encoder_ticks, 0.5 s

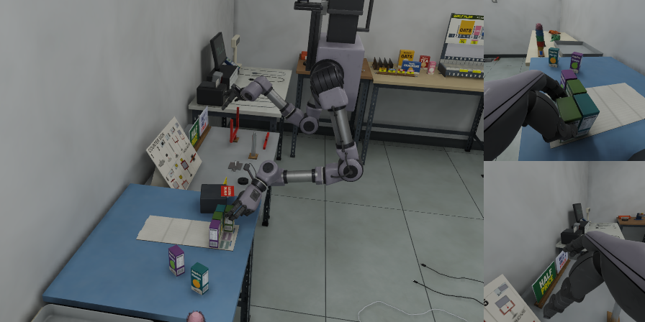R joints 2 -4 129 135 78 -100, 520 -283 1100, 70 -10 -71, 10 -97 23, 96, tips 15 -12 123, 26 105 124, 5 106 125, -16 106 122, -40 102 103. L joints -27 7 106 -46 -55 130, 353 407 904, 64 3 -76, 3 -100 -2, 46, tips 15 -15 124, 23 -76 126, 5 -76 125, -12 -43 55, -28 -40 51. Torso joints 577. Base. Camera 111 1774 1865, 13 -87 -47, -99 -16 3
2068,2008,3516,3587,2934,912,96,15,-12,123,26,105,124,5,106,125,-16,106,122,-40,102,103,1741,2126,3258,1526,1424,3523,46,15,-15,124,23,-76,126,5,-76,125,-12,-43,55,-28,-40,51,577,0,0,2048

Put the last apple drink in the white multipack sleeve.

2069,2008,3516,3588,2934,912,96,15,-12,123,26,105,124,5,106,125,-16,106,122,-40,102,103,1757,2226,3351,1623,1233,3550,64,15,-6,124,24,-87,126,5,-87,125,-12,-40,61,-27,-38,56,577,0,0,2048
